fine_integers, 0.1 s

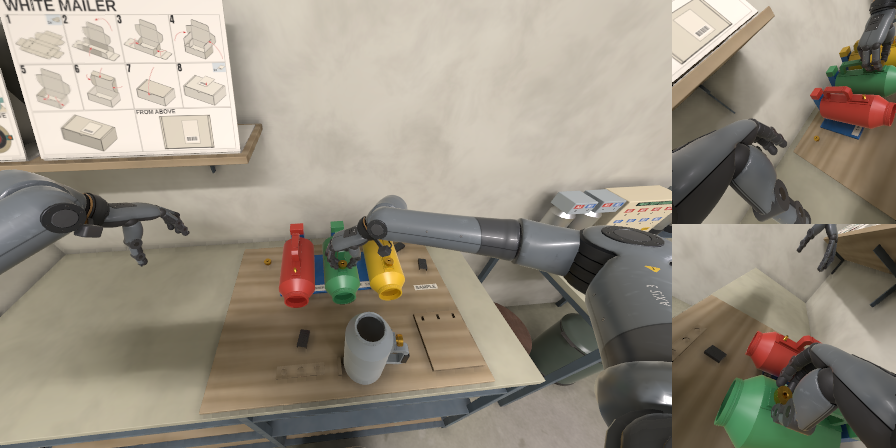R 556 -65 194, -1 0 -100, 27 96 0, 22, tips 15 28 123, 25 67 124, 6 67 124, -13 40 62. L 538 364 337, 0 0 -100, -91 42 0, 87, tips 17 5 123, 28 -98 125, 6 -99 125, -17 -99 121. Base. Head -5 41. Camera 134 -7 724, 75 -6 -66, -9 -100 0
55571,-6533,19395,-4222,-31056,24,2246,1522,2826,12306,2535,6699,12416,560,6745,12399,-1321,4043,6238,53825,36403,33737,-16818,26460,29,8712,1698,516,12330,2830,-9839,12500,560,-9853,12498,-1725,-9895,12136,0,0,0,-860,7207

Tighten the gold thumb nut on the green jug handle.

55628,-6403,19501,1871,-31279,45,2441,1488,2740,12306,2522,6765,12411,560,6794,12393,-1323,4041,6249,53866,36415,33722,-16819,26462,32,8732,1727,610,12393,2839,-9887,12495,560,-9833,12499,-1701,-9916,12133,-2,0,7,-845,7209
